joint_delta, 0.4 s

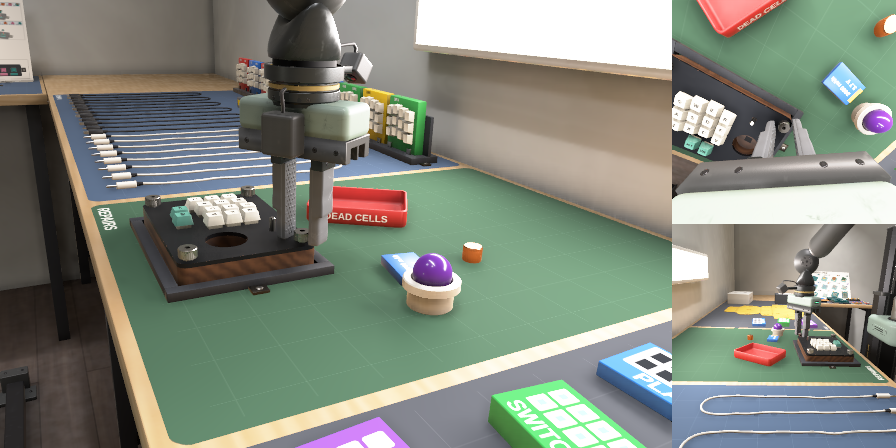R joints 50 35 -29 113 26 39 138, 171 -452 43, 0 0 -100, -81 -59 0, 24. Torso joints 480. Base. Camera -315 -247 235, 84 -42 -34, -43 -90 3

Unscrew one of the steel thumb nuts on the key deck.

R545487558500448487294476 B500500500
